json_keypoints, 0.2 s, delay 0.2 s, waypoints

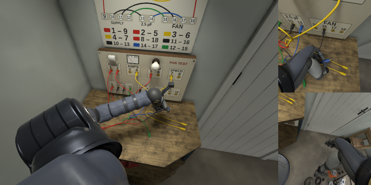R 361 -193 160, -14 -6 -99, 98 10 -14, 96, tips 15 -12 123, 21 106 124, 4 106 125, -13 107 122, -28 104 102. L 523 290 111, 30 -56 -78, -36 -82 45, 1, tips 18 -35 105, 19 -57 107, 7 -45 62, -10 -43 56, -22 -41 51. Base. Head 49 46. Camera 103 61 728, 46 53 -72, 76 -65 0
{"right": {"points": [377.1, -185.7, 278.7, 303.6, -198.5, 168.2, 417.8, -186.8, 151.8], "thumb": [15.0, -12.1, 123.1], "index": [21.1, 105.7, 124.2], "middle": [4.0, 106.3, 125.3], "ring": [-12.5, 106.7, 121.6], "little": [-28.1, 104.4, 102.2]}, "left": {"points": [487.4, 356.7, 204.2, 519.2, 281.4, 115.7, 526.8, 298.7, 106.3], "thumb": [17.9, -35.1, 105.3], "index": [18.5, -57.2, 107.4], "middle": [6.6, -45.2, 62.3], "ring": [-10.4, -43.1, 55.7], "little": [-21.7, -41.3, 50.9]}, "base": [0.0, 0.0, 0.000], "head": [0.860, 0.799]}

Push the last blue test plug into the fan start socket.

{"right": {"points": [376.9, -185.6, 278.5, 303.3, -198.4, 168.1, 417.6, -186.7, 151.6], "thumb": [14.9, -12.0, 123.1], "ring": [-12.6, 106.7, 121.6]}, "left": {"points": [489.9, 353.6, 186.7, 550.8, 280.2, 113.1, 550.6, 295.6, 100.3], "thumb": [18.8, -42.2, 101.7], "index": [20.5, -50.2, 103.2], "middle": [6.7, -44.4, 62.8], "ring": [-10.6, -43.5, 55.4], "little": [-21.3, -41.2, 50.9]}, "head": [0.857, 0.798]}
